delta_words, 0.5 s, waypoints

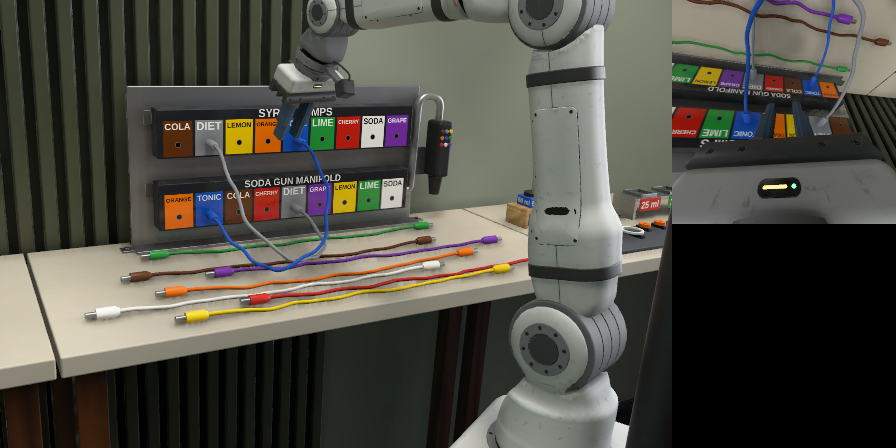R -73 192 1201, -32 88 35, -73 1 -68, 24. Base. Camera 421, 1 28 96, 100 -5 0

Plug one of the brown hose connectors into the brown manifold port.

R left 77 down 49 near 134 ccw 35 tipleft 1
